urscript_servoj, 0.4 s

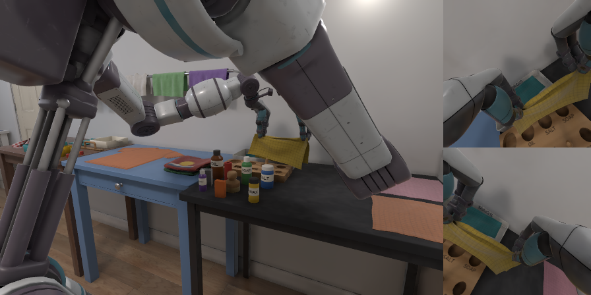R joints 65 22 -32 98 24 -89 27, 819 -116 953, 0 -1 -100, 99 11 0, 0, tips 21 51 154, 30 69 154, 5 62 154. L joints 75 28 -52 99 28 -89 53, 804 70 950, 0 0 -100, -100 -6 0, 0, tips 21 -41 153, 30 -58 154, 6 -58 153. Torso joints 481. Base. Camera -199 -388 1120, 81 55 -21, 56 -83 -1
servoj([1.1275, 0.3788, -0.5508, 1.7083, 0.4155, -1.5499, 0.4670]) # right
rq_move(255) # right
set_thumb([0.021, 0.051, 0.154]) # right
set_index([0.030, 0.069, 0.154]) # right
set_middle([0.005, 0.062, 0.154]) # right
servoj([1.3127, 0.4856, -0.9102, 1.7336, 0.4904, -1.5487, 0.9179]) # left
rq_move(255) # left
set_thumb([0.021, -0.041, 0.153]) # left
set_index([0.030, -0.058, 0.154]) # left
set_middle([0.006, -0.058, 0.153]) # left
set_torso([0.481])
set_base([0.000, 0.000, 0.0000])

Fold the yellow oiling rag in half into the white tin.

servoj([1.1370, 0.2973, -0.6085, 1.6896, 0.3450, -1.5639, 0.5216]) # right
set_thumb([0.024, 0.070, 0.147]) # right
set_index([0.029, 0.058, 0.150]) # right
set_middle([0.006, 0.056, 0.151]) # right
servoj([1.2706, 0.5907, -0.8694, 1.7701, 0.5345, -1.4970, 0.8733]) # left
set_thumb([0.023, -0.057, 0.148]) # left
set_index([0.029, -0.049, 0.150]) # left
set_middle([0.006, -0.054, 0.152]) # left
set_base([0.000, 0.000, -0.0003])
